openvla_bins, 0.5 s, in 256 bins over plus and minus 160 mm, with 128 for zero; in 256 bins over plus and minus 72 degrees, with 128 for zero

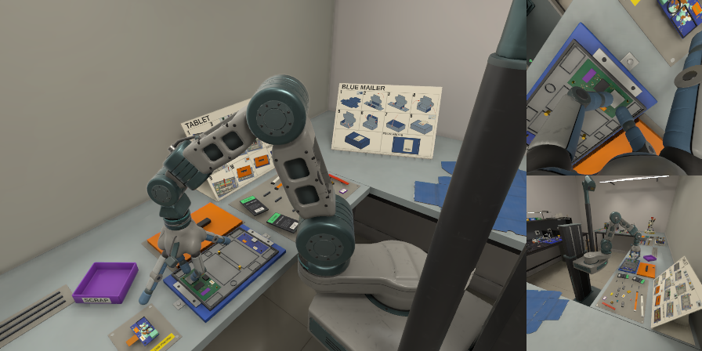R -184 242 788, 5 86 52, -73 -32 60, 13, tips 0 -16 157, 124 0 138, 0 16 158, -124 0 138. Base. Camera 1473, -4 -86 -52

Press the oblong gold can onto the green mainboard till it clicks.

168 94 173 127 115 121 21 128 128 128 128 128 128 128 128 128 128 128 128 128 128 128
